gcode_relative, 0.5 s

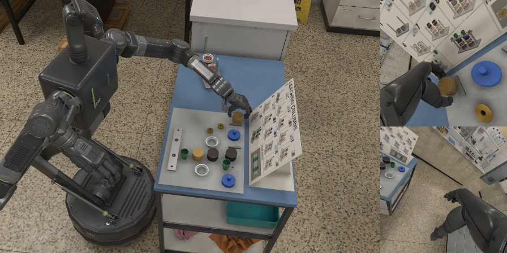R 303 -400 426, 0 0 -100, 100 0 0, 96, tips 15 -12 123, 21 106 124, 4 106 125, -13 107 122, -28 104 102. L 601 315 44, -4 12 -99, -95 -30 0, 58, tips 15 -10 124, 24 -83 125, 6 -83 125, -10 -40 66, -21 -39 60. Base. Camera 708 -855 1283, -18 63 -76, 95 32 3

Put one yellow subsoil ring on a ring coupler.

T2 G91 G1 X-0.1 Y0.0 Z-6.1 A0.0 B0.0 C0.0 S51.9
T2 M100 (thumb) 0.2 -3.0 0.1
T2 M100 (index) 0.2 3.1 0.0
T2 M100 (middle) 0.0 3.0 0.1
T2 M100 (ring) 0.0 0.0 0.9
T2 M100 (little) 0.5 0.4 -0.1
